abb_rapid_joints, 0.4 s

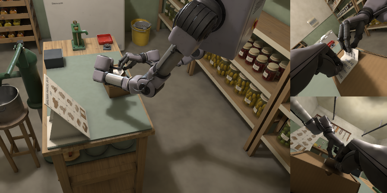R joints 14 -4 41 -73 61 58, 524 -9 908, 35 71 -61, 42 46 78, 0, tips 14 40 123, 21 50 125, 5 52 125, -12 43 56, -28 40 51. L joints 19 0 59 -129 56 103, 558 49 897, 14 -20 -97, -54 81 -25, 0, tips 14 -43 122, 21 -52 126, 5 -49 124, -12 -42 57, -28 -40 52. Torso joints 599. Base. Camera -216 912 1726, 39 -64 -66, -82 -56 6
T_ROB_R: MoveAbsJ [14.1,-3.8,41.2,-73.1,60.7,57.9], vmax, fine, tool0;
T_ROB_R: g_MoveTo 0.0;
T_ROB_R: Set_thumb [14.4,40.0,123.1];
T_ROB_R: Set_index [20.7,50.4,124.7];
T_ROB_R: Set_middle [5.0,52.2,124.5];
T_ROB_R: Set_ring [-11.8,43.2,55.9];
T_ROB_R: Set_little [-27.7,39.9,51.1];
T_ROB_L: MoveAbsJ [19.1,-0.3,59.0,-129.2,56.2,102.5], vmax, fine, tool0;
T_ROB_L: g_MoveTo 0.0;
T_ROB_L: Set_thumb [14.4,-43.3,121.7];
T_ROB_L: Set_index [20.8,-51.8,125.6];
T_ROB_L: Set_middle [5.0,-49.0,124.2];
T_ROB_L: Set_ring [-11.7,-42.2,57.0];
T_ROB_L: Set_little [-27.6,-39.5,52.1];
Set_torso [598.8];
Set_base [0.0,0.0,0.0];

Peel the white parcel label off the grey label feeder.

T_ROB_R: MoveAbsJ [13.9,-3.8,41.7,-73.2,60.6,58.2], vmax, fine, tool0;
T_ROB_R: Set_thumb [15.9,44.0,122.1];
T_ROB_R: Set_index [20.7,45.9,123.2];
T_ROB_R: Set_middle [5.0,50.7,123.5];
T_ROB_R: Set_ring [-11.7,43.3,56.0];
T_ROB_R: Set_little [-27.3,39.2,51.6];
T_ROB_L: MoveAbsJ [18.9,-0.4,58.6,-129.1,56.0,102.3], vmax, fine, tool0;
T_ROB_L: Set_thumb [16.3,-58.1,116.0];
T_ROB_L: Set_index [19.8,-41.9,121.6];
T_ROB_L: Set_middle [5.0,-41.9,120.7];
T_ROB_L: Set_ring [-11.8,-42.1,57.1];
T_ROB_L: Set_little [-27.8,-39.4,52.2];
